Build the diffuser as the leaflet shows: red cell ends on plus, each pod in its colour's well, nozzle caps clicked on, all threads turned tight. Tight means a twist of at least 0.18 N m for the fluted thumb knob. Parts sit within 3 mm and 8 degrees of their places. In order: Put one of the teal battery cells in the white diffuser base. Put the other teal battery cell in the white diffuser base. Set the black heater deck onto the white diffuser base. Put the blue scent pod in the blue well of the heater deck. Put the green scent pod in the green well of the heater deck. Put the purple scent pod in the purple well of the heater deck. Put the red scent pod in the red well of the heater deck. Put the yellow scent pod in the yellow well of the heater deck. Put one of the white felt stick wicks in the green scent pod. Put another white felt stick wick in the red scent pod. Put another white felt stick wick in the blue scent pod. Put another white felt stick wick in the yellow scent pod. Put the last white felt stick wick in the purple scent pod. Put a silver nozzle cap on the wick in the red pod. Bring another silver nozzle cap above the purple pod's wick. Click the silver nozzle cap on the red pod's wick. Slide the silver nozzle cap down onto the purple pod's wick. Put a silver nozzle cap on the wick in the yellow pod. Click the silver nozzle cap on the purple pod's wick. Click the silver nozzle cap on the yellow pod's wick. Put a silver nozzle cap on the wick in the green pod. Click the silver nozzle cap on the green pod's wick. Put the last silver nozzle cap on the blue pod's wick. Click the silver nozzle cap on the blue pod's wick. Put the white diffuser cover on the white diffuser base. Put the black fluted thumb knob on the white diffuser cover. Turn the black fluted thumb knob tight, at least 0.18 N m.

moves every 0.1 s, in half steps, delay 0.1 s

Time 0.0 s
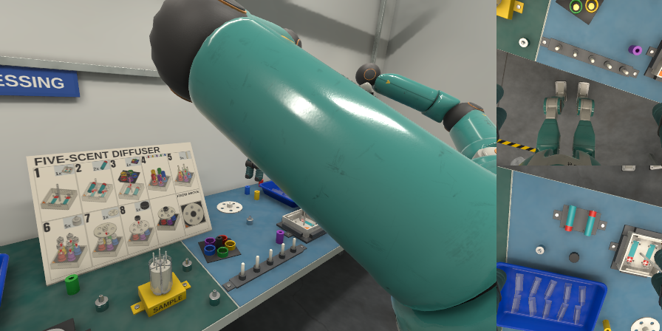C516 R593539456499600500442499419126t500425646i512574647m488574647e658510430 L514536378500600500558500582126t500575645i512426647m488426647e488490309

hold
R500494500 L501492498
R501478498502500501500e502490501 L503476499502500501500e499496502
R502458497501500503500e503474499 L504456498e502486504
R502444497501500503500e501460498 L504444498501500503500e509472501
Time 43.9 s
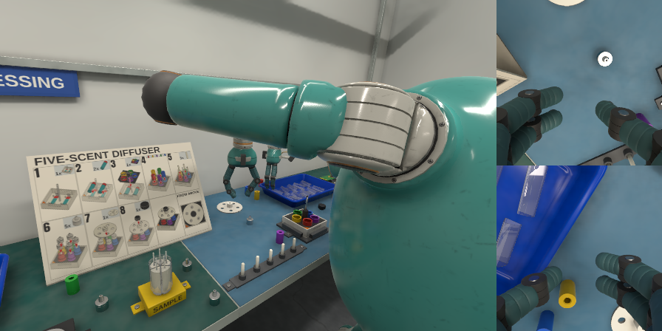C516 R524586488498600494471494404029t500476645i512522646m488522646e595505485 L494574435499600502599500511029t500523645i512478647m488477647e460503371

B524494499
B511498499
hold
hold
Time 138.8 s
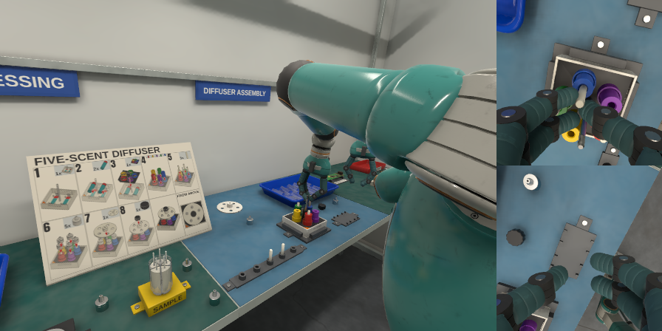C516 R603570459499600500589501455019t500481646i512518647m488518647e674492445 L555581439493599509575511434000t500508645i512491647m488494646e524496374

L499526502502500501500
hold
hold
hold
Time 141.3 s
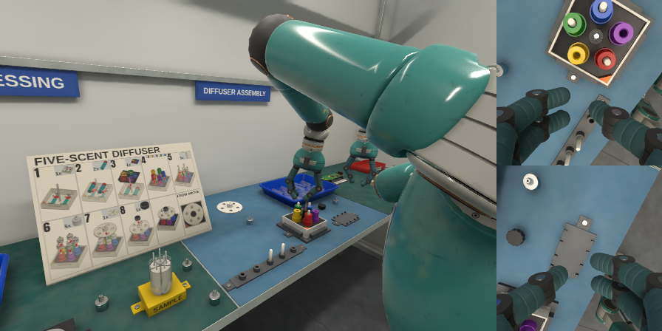C516 R603570459499600500589501455019t500481646i512518647m488518647e674492444 L540572416492599506593510465016t500517645i512484647m488484647e506477358

L444534419498458499500
L445538417498458499500
L449542419498460499500
L449544422498462499500
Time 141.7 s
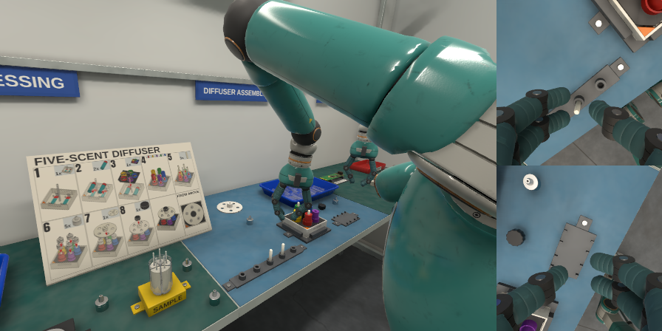C516 R603570459499600500589501455019t500481646i512518647m488518647e674491444 L528580398491600503600509496016t500517645i512484647m488484647e496476349

L455540432498470499500
L463534445498482499500e473504474
L479518469498492499500
hold
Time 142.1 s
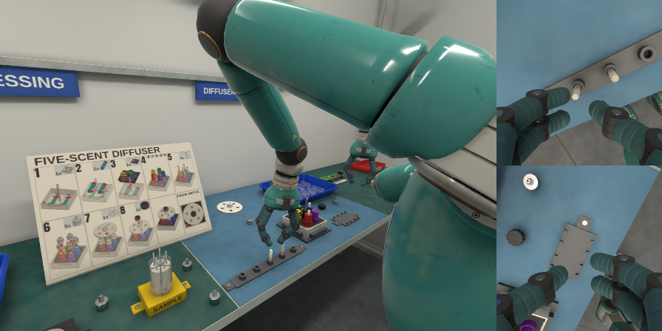C516 R603570459499600500589501455019t500481646i512518647m488518647e674492445 L519589384492600500599508515016t500517645i512484647m488484647e490477343

L499498502
hold
hold
hold
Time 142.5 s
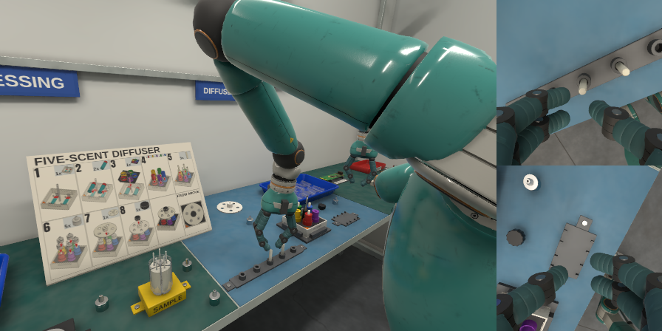C516 R603570459499600500589501455019t500481646i512518647m488518647e674492445 L519589384492600500598508516016t500517645i512484647m488484647e490477343

L502508501
L502518501t500496500i500504500m500504500
L500530500t500497499i500502499m500502499
L500536500t500497500i500503500m500503500
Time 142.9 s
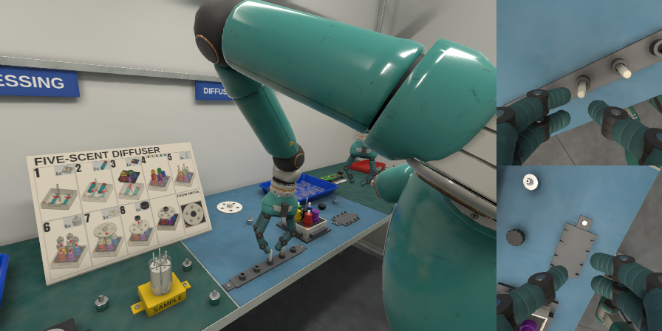C516 R603570459499600500589501455019t500481646i512518647m488518647e674492445 L519592384492600500598508516012t500515645i512486646m488486647e490480345

L500526500t500498499m500502499
Lt500496499i500503499m500504499
Lt500499500i500501500m500501500
Lt500497499i500502499m500502499
Lt500498501i500503501m500503501
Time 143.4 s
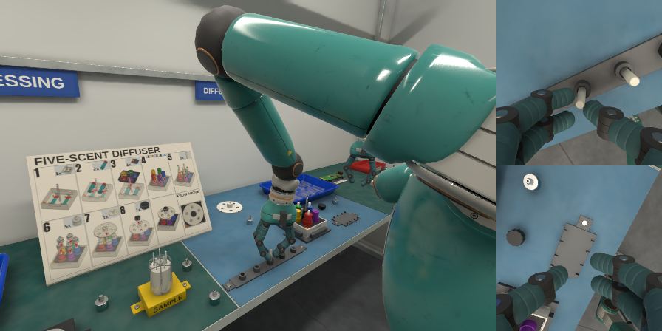C516 R603570459499600500589501455019t500481646i512518647m488518647e674492445 L519596384492600500598508515007t500512644i512488646m488489646e490482346

Lt500497501
Li500503501m500503501
Lt500496500i500505500m500505500
Lt500499499i500502499m500501499
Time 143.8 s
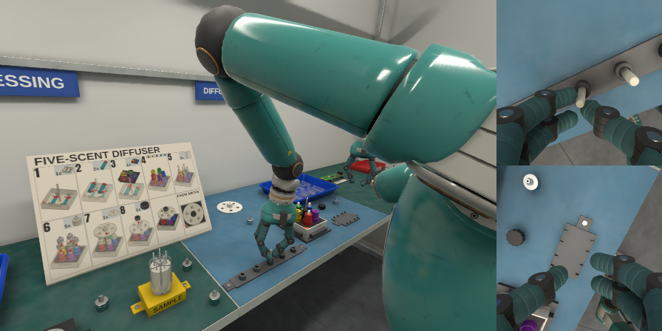C516 R603570459499600500589501455019t500481646i512518647m488518647e674492445 L519596384492600500598508515001t500509646i512491647m488493647e490482346

Lt500497498i500503498m500502499
hold
Lt500496499i500505499m500502500
Li500505499
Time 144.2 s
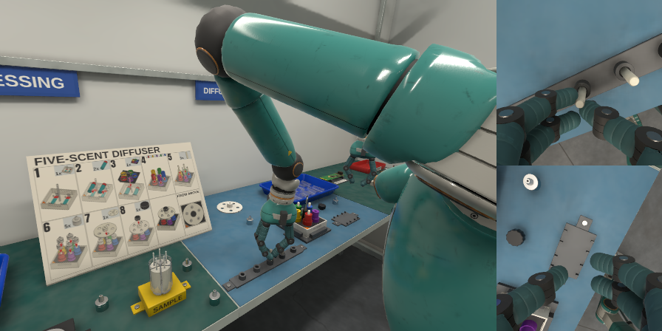C516 R603570459499600500589501455019t500481646i512518647m488518647e674492445 L519596384492600500598508515000t500508645i512491647m488495646e490482346

hold
Li500505498m500501499
Lt500496499
L500498500
L500488500m500501500
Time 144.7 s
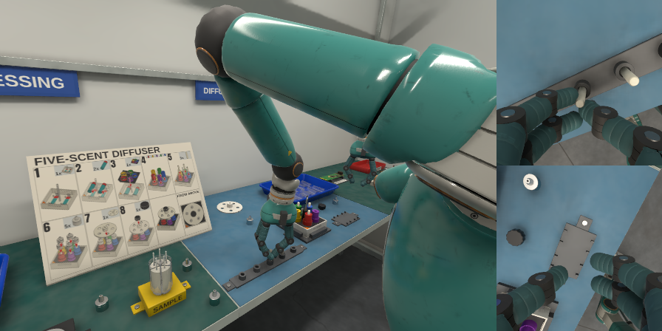C516 R603570459499600500589501455019t500481646i512518647m488518647e674492445 L519596384492600500598508515000t500508645i512491647m488496645e490482346

L501474503t500496498i500506498
L505458510500498500500
L514444523500490500500
L527442547500460500500e532468517
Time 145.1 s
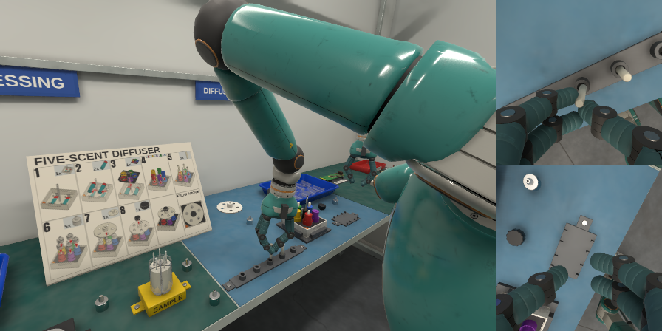C516 R603570459499600500589501455019t500481646i512518647m488518647e674492445 L520588386492600500598508517000t500508645i512491647m488496645e491477344

L537448570499428502500e549478539
L545460584499412502500e556492553
L549472589500404500500t500496498e561504558
L551482590500402500500
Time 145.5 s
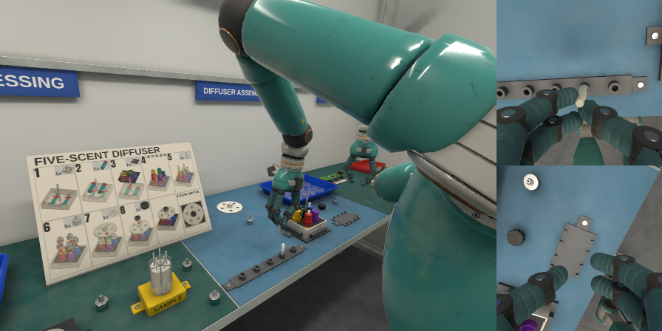C516 R603570459499600500589501455019t500481646i512518647m488518647e674492445 L528578401493600495574508566000t500508645i512491647m488496645e503475355

L550484591501402503500
L549494589499402502500
L548498586500406500500
L542504577502428501500
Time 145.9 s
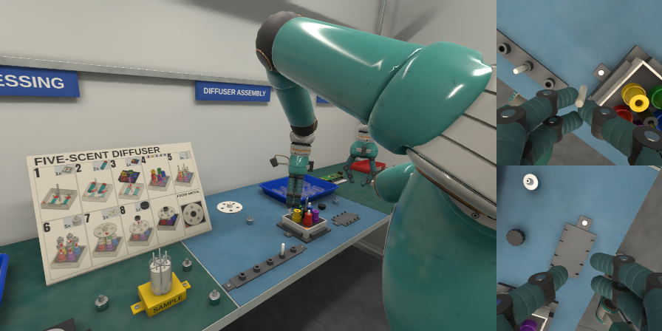C516 R603570459499600500589501455019t500481646i512518647m488518647e674492445 L539575421498600490509510599000t500508645i512491647m488496645e518482368

L534508563502454501500
L520504536503476499500
hold
L497500501
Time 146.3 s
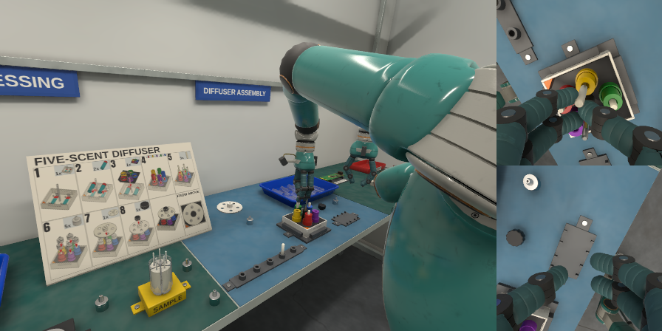C516 R603570459499600500589501455019t500481646i512518647m488518647e674492445 L546576432501600491478509597000t500508645i512491647m488496645e525487372

hold
hold
L502506501496500502500
L502510501492500505500
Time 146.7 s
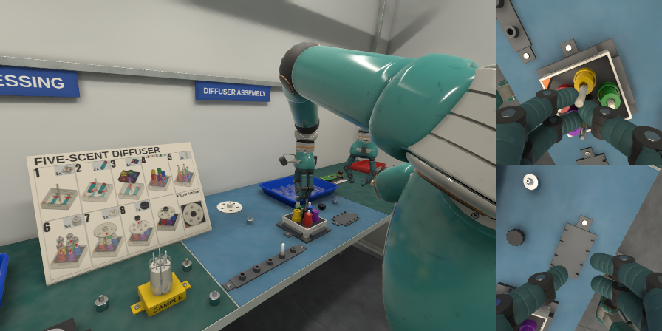C516 R603570459499600500589501455019t500481646i512518647m488518647e674492444 L545576432501600491478509597000t500508645i512491647m488496645e526488373

L502508501i500507497
L501504503
L500508500
L500516500
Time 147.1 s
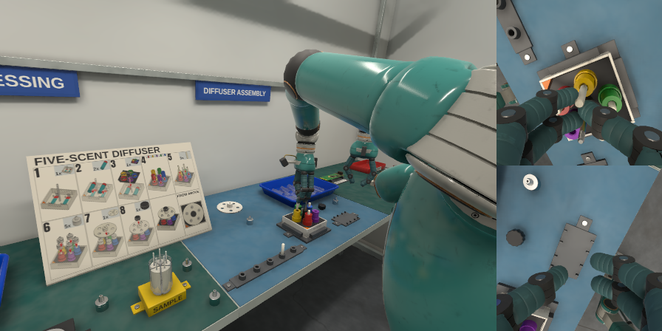C516 R603570459499600500589501455019t500481646i512518647m488518647e674492445 L546578432499599488478512597000t500508645i512492647m488496645e527490374

L500528500
L500536500
L500526500
L500508500500500500500
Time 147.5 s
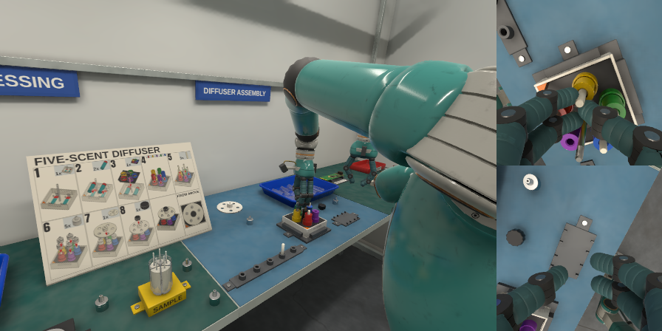C516 R603570459499600500589501455019t500481646i512518647m488518647e674492445 L546584432499599487478512597000t500508645i512492647m488496645e528494375

hold
hold
Lt500497499i500505498
Lt500499500i500502500
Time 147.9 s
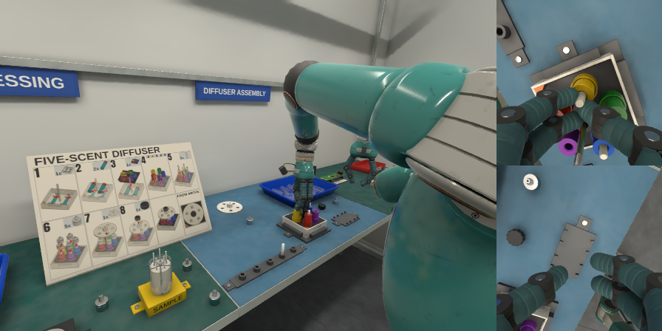C516 R603570459499600500589501455019t500481646i512518647m488518647e674492444 L546585432499599487478512597000t500508645i512492647m488496645e528494375

Lt500501500i500499500m500499500
Lt500502500i500498500m500497500
Lt500503499i500497499m500496500
Lt500504499i500496499m500495500
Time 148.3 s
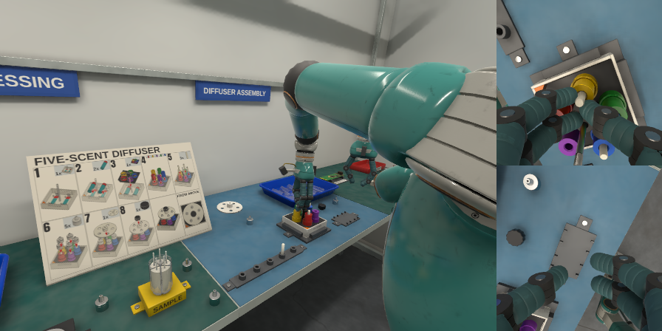C516 R603570459499600500589501455019t500481646i512518647m488518647e674492445 L546585432499599487478512597000t500510645i512490647m488495645e528494375

Lt500505500i500496500m500493501
Lm500494501
Li500499500m500495501
hold
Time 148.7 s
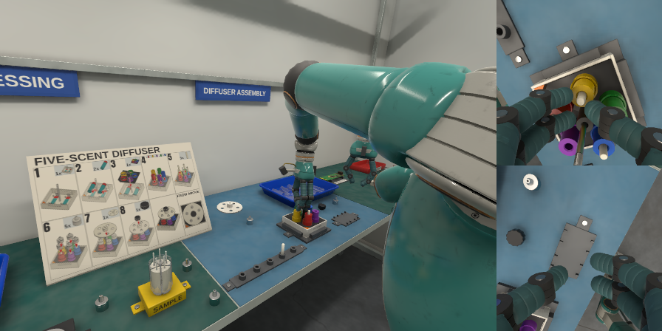C516 R603570459499600500589501455019t500481646i512518647m488518647e674492445 L546585432499599487478512597010t500514645i512486647m488488646e528494375

hold
hold
R495500497t500501500m500499500
R474506477500504500500t500505498i500497499m500497499
R449512457501510498500t500502500i500498500m500498500 L500498500
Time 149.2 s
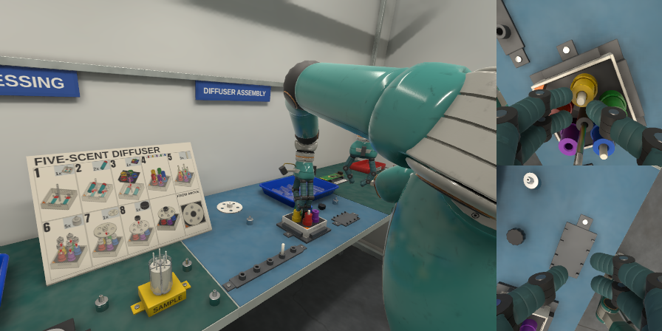C516 R600571457499600500589501454017t500482646i512517646m488517647e672492445 L546585432499599487478512597012t500515645i512486647m488487646e528494375

R430516443499514497500 L498482499
R419516434498518499500 L495464497t500505500i500496500m500495500
R417518428498522499500t500499500e409512522 L479458478500498500500t500509500i500491500m500491500e478450482
R419518429499522497500e402512518 L464466452500494500500i500492500
